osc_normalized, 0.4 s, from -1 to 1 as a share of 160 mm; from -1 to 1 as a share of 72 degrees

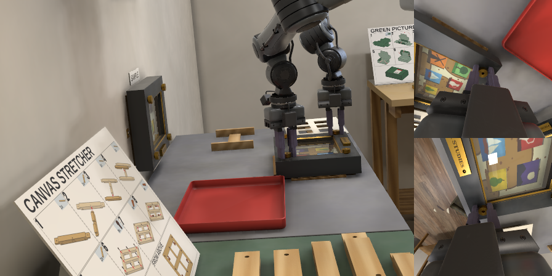R 252 -245 947, 0 0 -100, 100 -5 0, 20. L 403 -23 947, 0 0 -100, 94 33 0, 21. Base. Camera 433 1526 1349, 11 -97 -22, -99 -9 -10

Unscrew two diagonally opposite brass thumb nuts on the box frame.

[0.000, 0.000, 0.000, 0.000, -0.001, 0.697, 1.00, -0.004, -0.002, 0.001, -0.002, -0.001, 0.695, 1.00, 0.000, 0.000, 0.000]
